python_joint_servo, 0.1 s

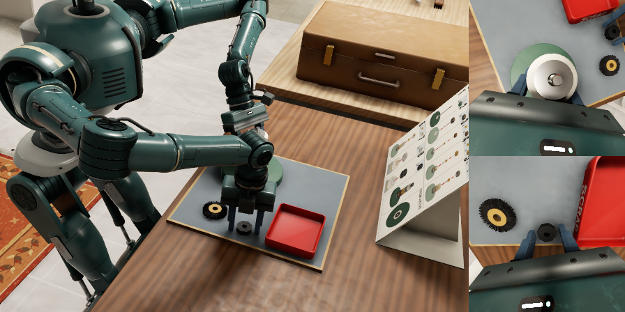R joints 100 34 -111 91 -82 74 -48, 501 -162 885, 0 0 -100, 98 21 0, 46. L joints 106 34 -112 121 66 -57 -115, 451 51 931, 43 -26 -87, -52 -85 -1, 55. Torso joints 360. Base. Camera 689 -942 1636, -23 79 -57, 94 34 8
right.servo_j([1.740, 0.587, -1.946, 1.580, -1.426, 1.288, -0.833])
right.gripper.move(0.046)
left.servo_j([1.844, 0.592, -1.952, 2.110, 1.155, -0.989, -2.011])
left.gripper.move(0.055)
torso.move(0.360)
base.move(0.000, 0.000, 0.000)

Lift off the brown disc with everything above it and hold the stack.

right.servo_j([1.774, 0.597, -1.928, 1.595, -1.407, 1.321, -0.822])
left.servo_j([1.871, 0.598, -1.934, 2.115, 1.197, -1.003, -2.028])
left.gripper.move(0.045)
